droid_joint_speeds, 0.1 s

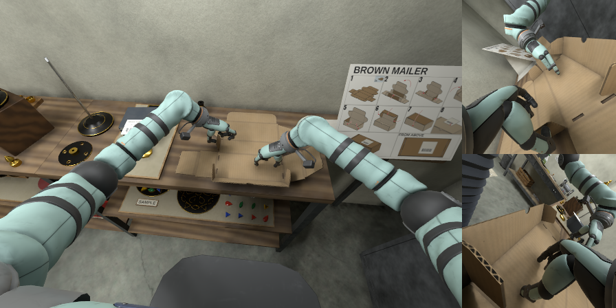R joints 48 33 -48 81 101 -73 -34, 481 -68 15, 7 1 -100, -2 100 1, 33, tips 13 8 104, 13 71 105, 5 37 63. L joints 48 27 -32 68 100 -79 -31, 544 89 42, 2 -11 -99, -22 97 -11, 26, tips 13 -13 90, 13 -66 91, 5 -37 63. Torso joints 308. Base. Head 6 50. Camera 97 9 579, 59 7 -80, 10 -99 -1

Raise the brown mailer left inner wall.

[0.00, 0.00, 0.00, 0.00, 0.00, 0.00, 0.00, 0.46, 0.000, 0.000, 0.000, 0.000, 0.000, 0.000, 0.000, 0.000, 0.000, 0.12, 0.26, 0.02, 0.05, 0.67, -0.70, -0.24, 0.68, 0.000, 0.000, 0.000, 0.000, 0.000, 0.000, 0.000, 0.000, 0.000, 0.000, 0.000, 0.000, 0.00, 0.00, 0.00]
